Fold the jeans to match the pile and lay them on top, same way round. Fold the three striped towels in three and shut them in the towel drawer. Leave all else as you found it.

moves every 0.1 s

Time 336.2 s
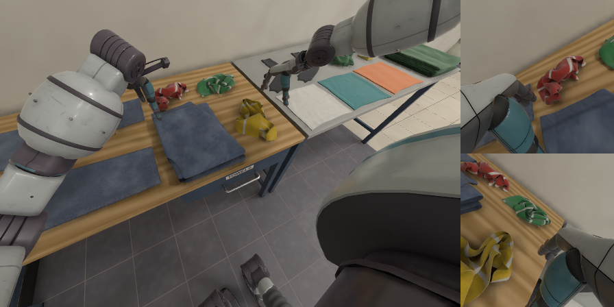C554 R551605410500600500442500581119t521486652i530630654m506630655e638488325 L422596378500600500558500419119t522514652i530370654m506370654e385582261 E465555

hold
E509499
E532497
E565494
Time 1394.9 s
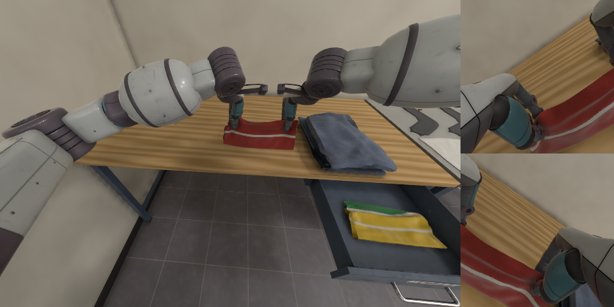C543 R554585381500600500508500600000t520543653i525563654m506563655e640501283 L504584384500600500492500400000t520455653i535439654m505437655e394556325 E505545

hold
B497499500
B488495500
B475490500
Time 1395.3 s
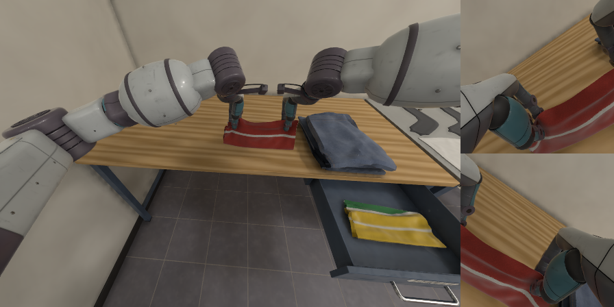C543 R554585380500600500508500600000t520543653i525563654m506563655e641501282 L505585384500600499492499400000t520455653i535439654m505437655e395556324 E505545

B462484499
B452480499
R502496495 B445477499
B443476499
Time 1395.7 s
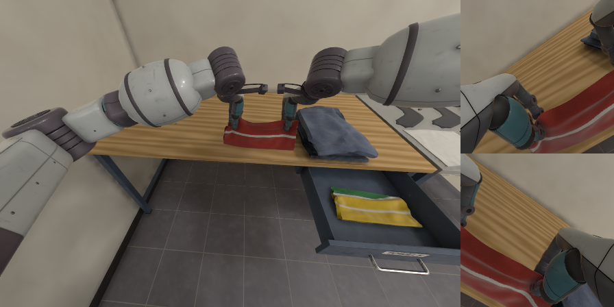C543 R554584381500600500508500600000t520543653i525563654m506563655e640501284 L505584384500600500492500400000t520455653i535439654m505437655e394556325 E505545

B444477499
B448479500
B456482500
B467486500
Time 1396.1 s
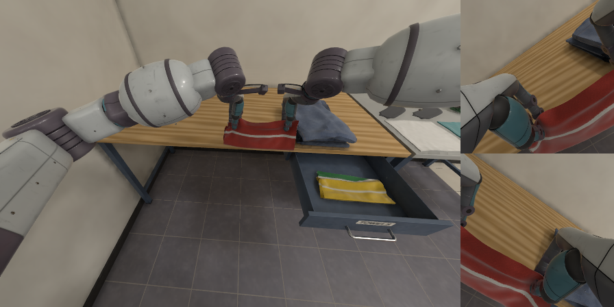C543 R554584381500600500508500600000t520543653i525563654m506563655e641502282 L504584384499600500492500400000t520455653i535439654m505437655e395557323 E505545

B479492499
B492497500
B499498500
B501496500
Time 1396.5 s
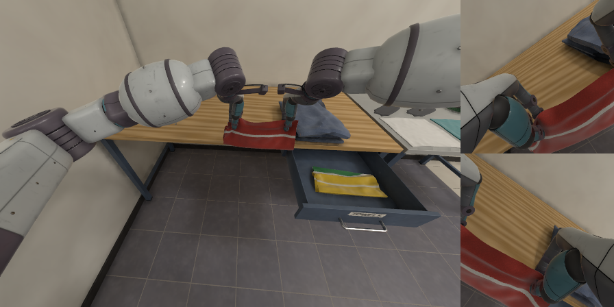C543 R554584381500600501508499600000t520543653i525563654m506563655e641502284 L505584384500600500492500400000t520455653i535439654m505437655e394556325 E505545

B500493500
B499490500
B499486500
B498483500
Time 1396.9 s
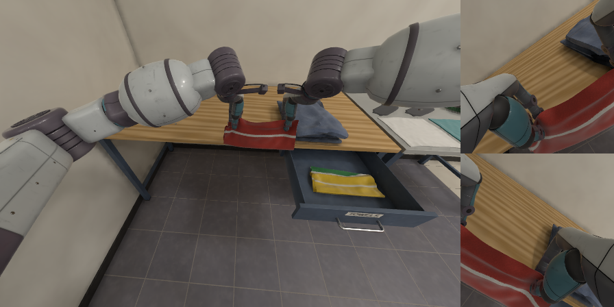C543 R554584381500600500508500600000t520543653i525563654m506563655e641501284 L505584384500600500492500400000t520455653i535439654m505437655e394557325 E505545

B498481500
B498479499
B499476499
B499474500
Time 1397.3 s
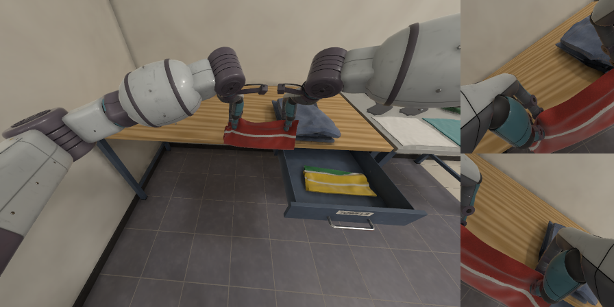C543 R554584381500600500508500600000t520543653i525563654m506563655e641501283 L505585384500600500492500400000t520455653i535439654m505437655e394556325 E505545

B498472500
B498469500
B498467500
B498466500
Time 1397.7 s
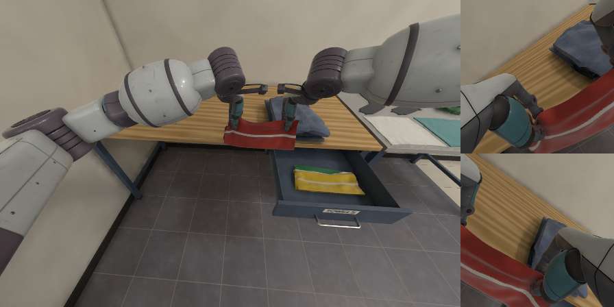C543 R554584381500600500508500600000t520543653i525563654m506563655e643501283 L505585384500600500492500400000t520455653i535439654m505437655e396556324 E505545

B498465499
B498463499
B497462500
B497461500
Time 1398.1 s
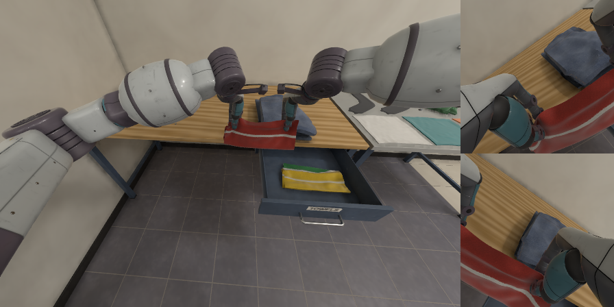C543 R554584380500600500508500600000t520543653i525563654m506563655e641501283 L505585384500600500492500400000t520455653i535439654m505437655e394556325 E505545

B497460500
B498459499
B498459499
B498459500
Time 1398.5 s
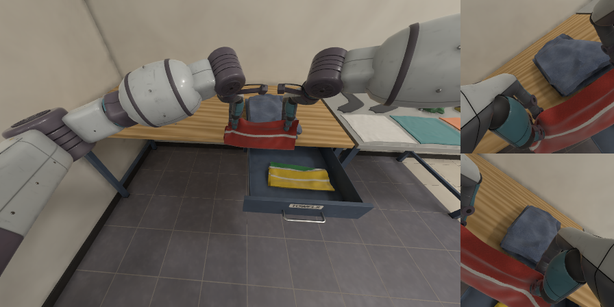C543 R554584381500600500508500600000t520543653i525563654m506563655e641501283 L505584384500600500492500400000t520455653i535439654m505437655e394556325 E505545

B497460500
B497460500
B497460499
B498461500
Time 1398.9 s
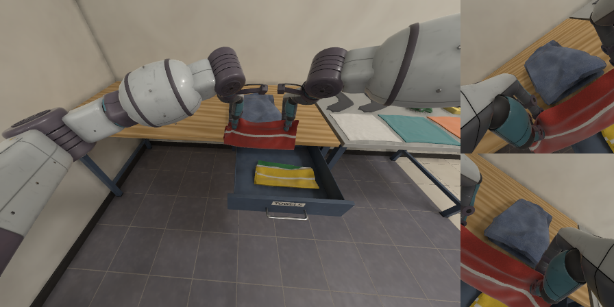C543 R554584381500600500508500600000t520543653i525563654m506563655e641501284 L505584384500600500492500400000t520455653i535439654m505437655e394556325 E505545

B498462500
B498463500
B498465499
B498467499
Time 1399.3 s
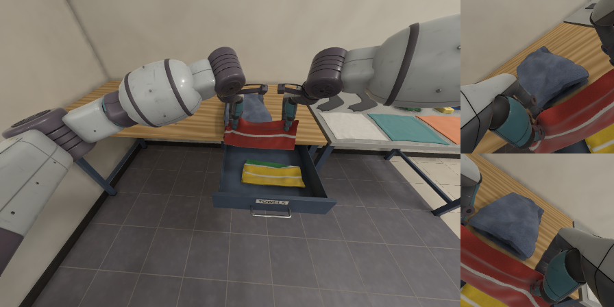C543 R554585380500600500508500600000t520543653i525563654m506563655e640501283 L504585384500600500492500400000t520455653i535439654m505437655e394556325 E505545

B498468499
B498470500
B498472500
B498474500
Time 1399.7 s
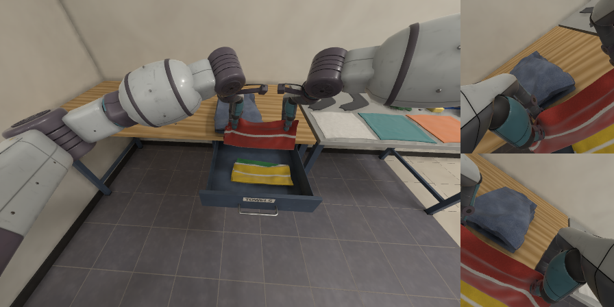C543 R554584381500600500508500600000t520543653i525563654m506563655e642501283 L504585384499600500492500400000t520455653i535439654m505437655e395556325 E505545

B498477500
B499480500
B499482500
L499500501 B499484500
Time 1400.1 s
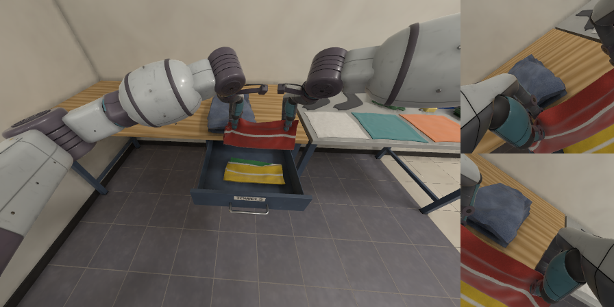C543 R554584381500600500508500600000t520543653i525563654m506563655e640501283 L504584384500600500492500400000t520455653i535439654m505437655e394556325 E505545

B499487500
B499491499
B500494500
B500496500
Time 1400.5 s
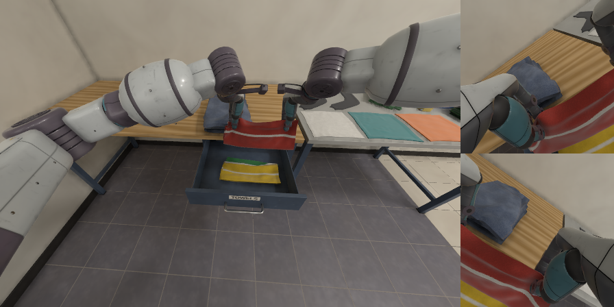C543 R554584381500600500508500600000t520543653i525563654m506563655e640501284 L504584384499600500492500400000t520455653i535439654m505437655e394556325 E505545

hold
hold
hold
hold
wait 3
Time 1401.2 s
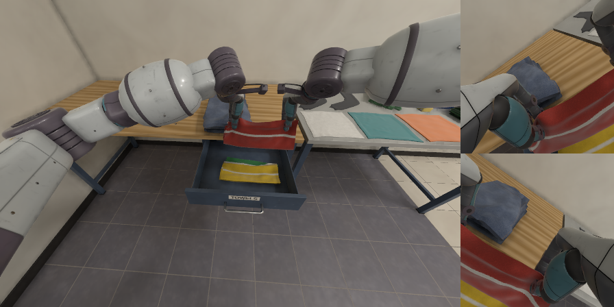C543 R554584381500600500508500600000t520543653i525563654m506563655e640501283 L504584384500600500492500400000t520455653i535439654m505437655e394556325 E505545

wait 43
R499504499 L499504498
R498510498 L498510497
R496516496 L496516495
R496520496 L495520494
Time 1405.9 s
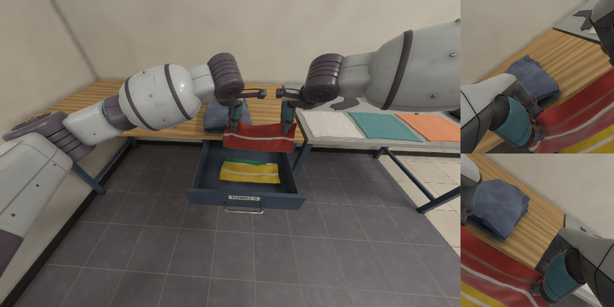C543 R553588380500600500508500600000t520543653i525563654m506563655e640503284 L504588383499600500492500400000t520455653i535439654m505437655e393559324 E505545

R496522495 L495522492500499500500
R496522495500499500500 L496522492
R497522495 L497522493e493509494
R497523495 L497522493e493508494
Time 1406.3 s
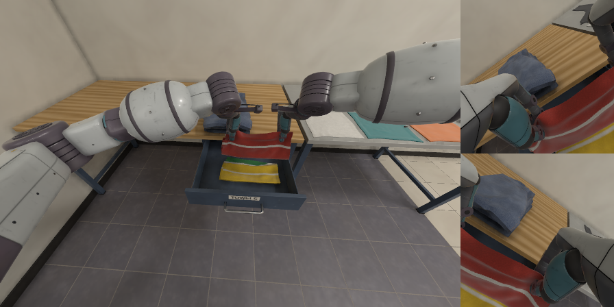C543 R552596378500600500507500600000t520543653i525563654m506563655e640506286 L502596380500600500493500400000t520455653i535439654m505437655e390563321 E505545

R497522495 L497522493e494509494
R497522495 L497522492e494511494
R498522495 L497522493500499499500e495511494
R498522495 L497522493
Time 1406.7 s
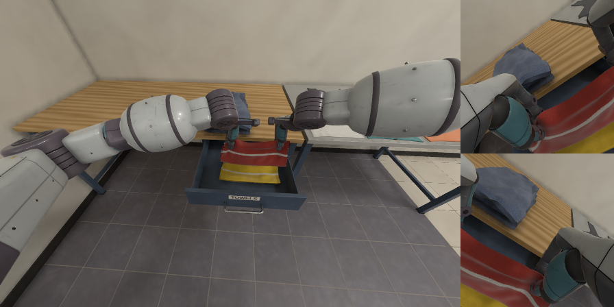C543 R551607375500600500507500600000t520543653i525563654m506563655e639511288 L501607377500600500493500400000t520455653i535439654m505437655e388567319 E505545

R499522495 L498522492
R499522494e501514503 L499522491
R500522494e502516502 L500522491
R500523494 L500522491
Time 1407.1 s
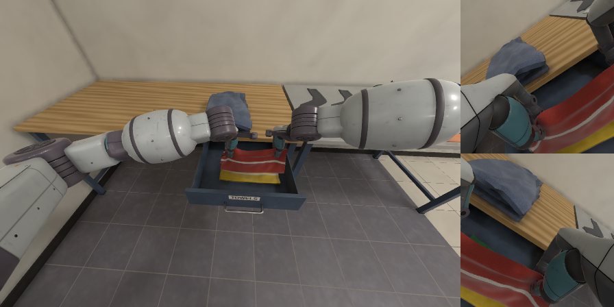C543 R550616373500600500507500600000t520543653i525563654m506563655e639516290 L500616373500600500494500400000t520455653i535439654m505437655e386572316 E505545

R500523493 L499523491
R499522494 L499522492
R500522495 L499522494e499508495
R500522497 L500523495e499507496
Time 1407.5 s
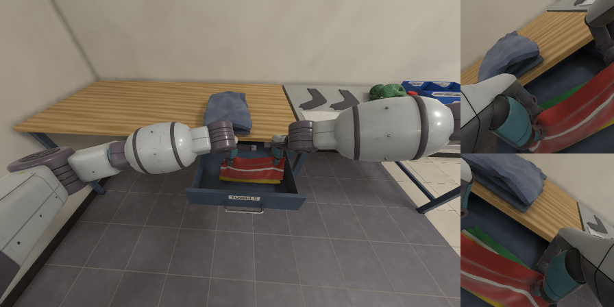C543 R550626371500600500507500600000t520543653i525563654m506563655e639521291 L500626370500600500494500400000t520455653i535439654m505437655e386577314 E505545

R500522500 L500522499
R500523502 L500522503
R501521506 L500522507
R501522508 L500522510
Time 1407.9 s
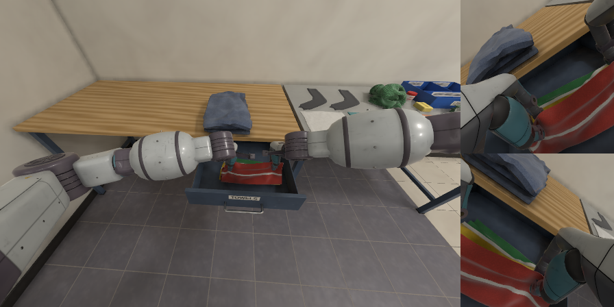C543 R550634371500600500507500600000t520543653i525563654m506563655e637526294 L500634370500600500494500400000t520455653i535439654m505437655e386581312 E505545

R501520510 L501520513
R501519510 L501519513e505504501
R501517513 L501517515
R501516514 L501515518
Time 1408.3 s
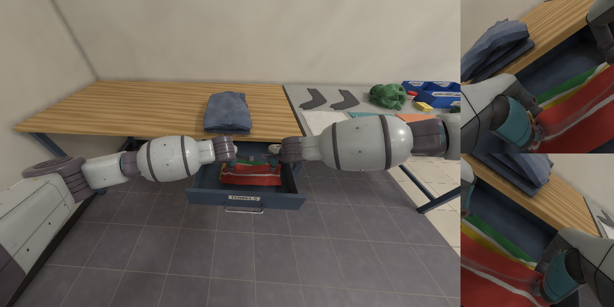C543 R551644376500600500507500600000t520543653i525563654m506563655e634531297 L500643377500600500494500400000t520455653i535439654m505437655e388583312 E505545

R501514515 L502514519
R501512515 L501512519
R502509513 L501509516
R501505510 L501506512
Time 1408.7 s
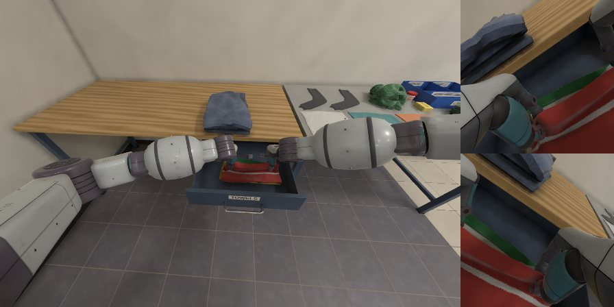C543 R551648381500600500507500600000t520543653i525563654m506563655e631534300 L501648384500600500494500400000t520455653i535439654m505437655e392585313 E505545

R500502506 L500502506
hold
hold
L500500500
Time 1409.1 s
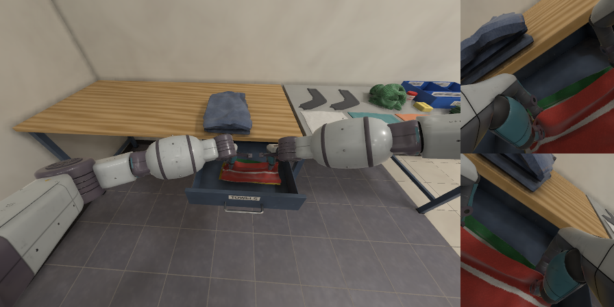C543 R551649384500600500507500600000t520543653i525563654m506563655e630534301 L501649386500600500494500400000t520455653i535439654m505437655e392586313 E505545

hold
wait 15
R500500501t504526490i503485493m501494496 L500500501t504475491i495511495m501507496
R500500502501499500500t503505497i504504500m500511500 L501500503501500500500t502496497i496495499m500489499
R501501504502499500500t502484500i503529502m500529502 L501501504502500500500t501518500i497471502m501478500e501498502
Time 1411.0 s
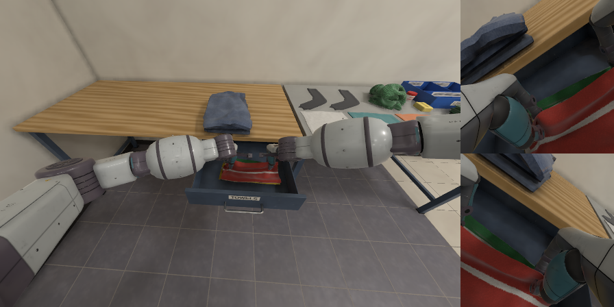C543 R551649384500600501506499600000t520544653i527564654m506566654e630534301 L501649387500600501494501400000t520454653i533436654m505435655e393586313 E505545

R501501505503500500500t501476500i502533501m500524500 L500501505503500500500t502526500i498474501m501474500
R501501505503500500500t500474501i501526500 L500501506503500500500t501527501i498479500m501481499
R500501505503500500500t500487500i501510498m500510499 L501501506503500500500t500513500i499487499m500486499
R500502505503500500500t500496500 L501501506503500500500t500504500i499493499
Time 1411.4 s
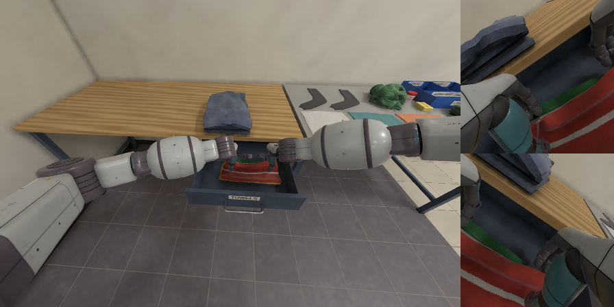C543 R551649386500600504506496600051t521521653i529595655m506589655e631536300 L501650389500600504494504400048t522479653i530410655m506410654e393586314 E505545

R500502505503500500500 L501501506503500500500
R501501505503500500500 L500501506503500500500t500499500i500499500
R501501505503500500500 L501501505503500500500
R500501504 L501501504
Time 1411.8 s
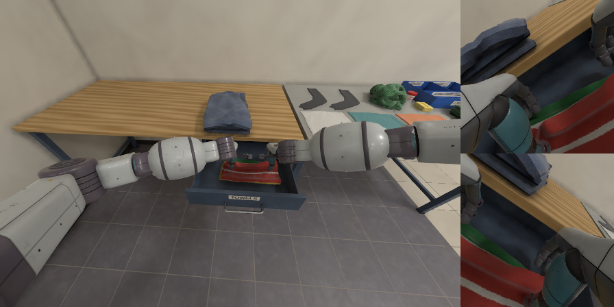C543 R552650389500600509506491599056t521520653i530596654m506596655e631537300 L501650392500600509494509401056t522480653i530404654m506404654e393586314 E505545

R500501503502500500500 L501501503502500500500
R500500502
hold
hold
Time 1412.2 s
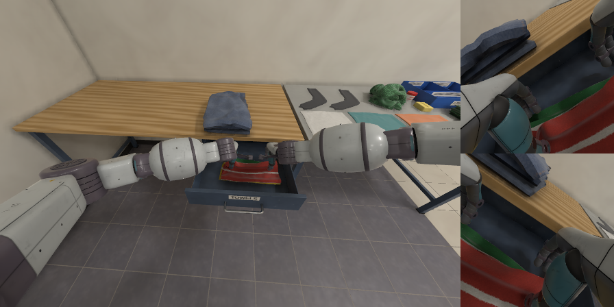C543 R552650390500599511506489599056t521520653i530596654m506596655e631538300 L502650393500599511494511401055t522480653i530404654m506404654e394587314 E505545

hold
hold
hold
R499500499
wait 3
R501495500 L500495500
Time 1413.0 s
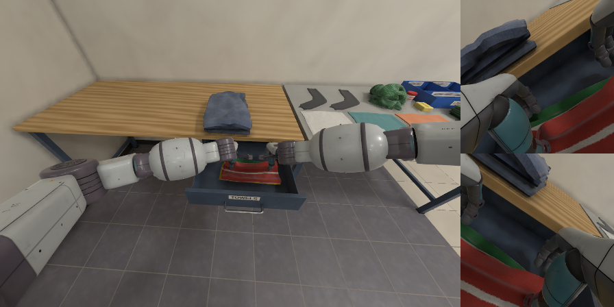C543 R551650389500599511506489599056t521520653i530596654m506596655e631538300 L502650393500599511494511401055t522480653i530404654m506404654e394587314 E505545

R501488501 L500488500500500499500
R500480501e504490497 L499480500e496489503
R500476500e504488496 L499476500
R500474498e505486495 L499474499
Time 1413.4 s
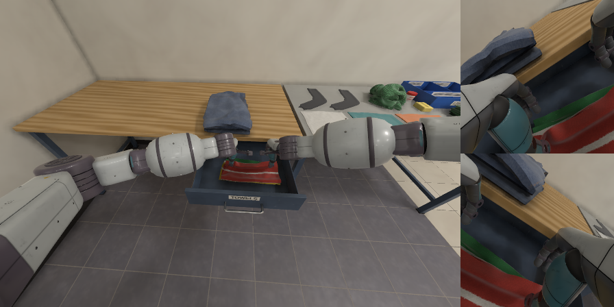C543 R552643390500599511506489599056t521520653i530596654m506596655e632535299 L502643393501599511494511401055t522480653i530404654m506404654e392583315 E505545

R500474496501500499500 L498475496501500500500
R500474494 L498474494502501500500
R500475493502500500500 L497475493
R499480493 L498480494501500500500
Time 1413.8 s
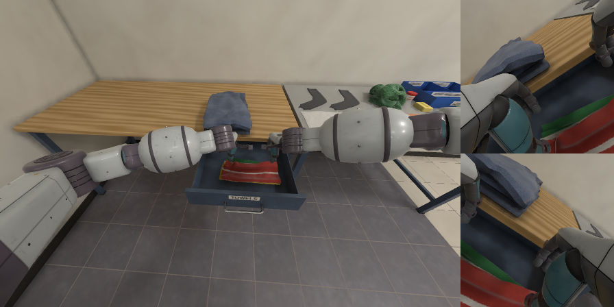C543 R552632388501599513506487599056t521520653i530596654m506596655e635529296 L501632391501599513493513401055t522480653i530404654m506404654e390580315 E505545

R500486494 L499486495
R500493497 L499493498
R500498499
L500500500
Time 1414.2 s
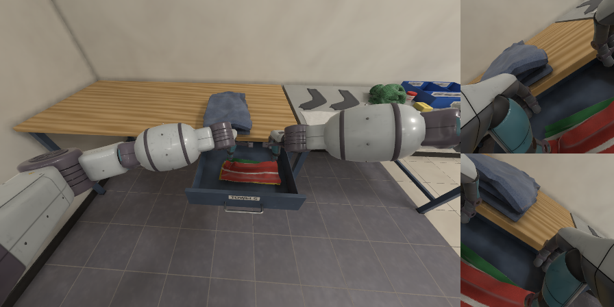C543 R551628386501599513506487599056t521520653i530596654m506596655e636527295 L500628389501599514493514401055t522480653i530404654m506404654e388579315 E505545

hold
R500499500 Lt500498500i500501500m500501500
R501495499 L499502497t500495500i500505500m500504500
R502490497 L498506494499500500500e497499499
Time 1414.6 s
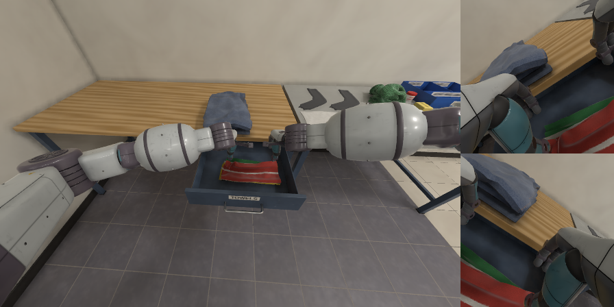C543 R552627386501599513506487599056t521520653i530596654m506596655e636526294 L500629388501599513493513401050t522477653i530407654m506406654e388579314 E505545

R504483494499500500500 L498510489498500500500t500496500i500505500m500504500
R506478492 L498511487497500500500t499497500i500504500m500504500
R507476490499500500500 L498512486497500500500t499497500i500504500m500504500
R508478490498500500500 L497513488497500501500t500497500i500504500m500504500
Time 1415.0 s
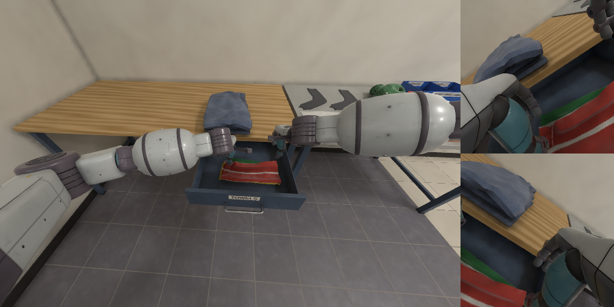C543 R554619383501599513506487599056t521520653i530596654m506596655e640521290 L499633384501599510493510401042t521474653i530412654m506411654e387580313 E505545

R508479489 L498513490497500501500t500497500i500504500m500504500
R510479489 L498513492t500496500i500504500m500504500
R509480488499500500500 L498513492498500500500i500504500m500504500
R510481488e511493484 L498513492t500496500i500504500m500504500e498503497
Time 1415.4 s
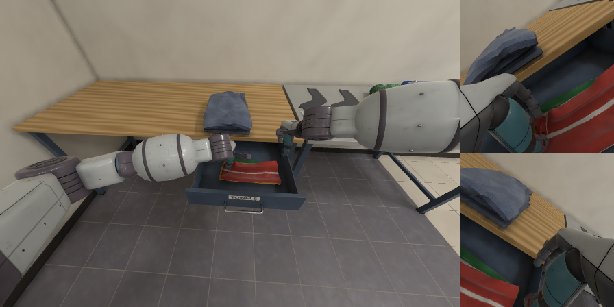C543 R558609377501599511506489599056t521520653i530596654m506596655e644515284 L498639379501600506493506400033t521469653i530417654m506416654e386583311 E505545

R510481487499500500500e512494483 L499513493499500500500t500496500i500504500m500504500e499502498
R511482486e512493481 L499513494499500500500t500496500i500504500m500504500
R511482485499500500500e511492481 L499513496498500500500t500496500i500504500m500504500
R512484485e512495480 L498513497t500496500i500505500m500504500
